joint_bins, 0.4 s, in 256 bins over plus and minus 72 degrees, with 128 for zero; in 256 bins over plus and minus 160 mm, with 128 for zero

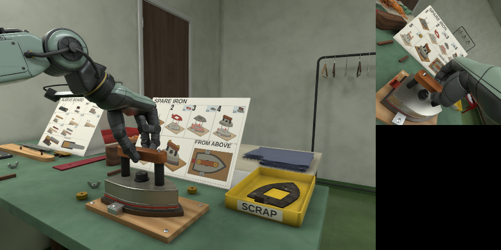R joints 11 -1 106 -6 -55 -6, 610 -113 984, 19 -21 -96, 97 -10 21, 25, tips 20 32 149, 31 75 150, 8 76 150, -14 52 68. Torso joints 823. Base. Camera 165 -450 1108, 89 44 -12, 44 -90 0

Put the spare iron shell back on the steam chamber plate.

128 128 127 128 129 128 56 126 106 134 130 139 131 129 139 132 128 128 128 128 128 128 128
